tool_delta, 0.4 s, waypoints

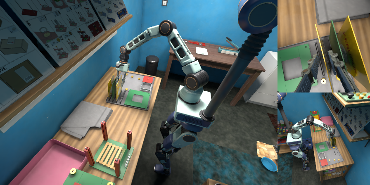R -106 769 914, -14 93 -33, -97 -8 21, 29. Base. Camera 928, 5 68 73, 100 -7 0

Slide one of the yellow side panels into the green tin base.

R500500500500500500471 B500500500
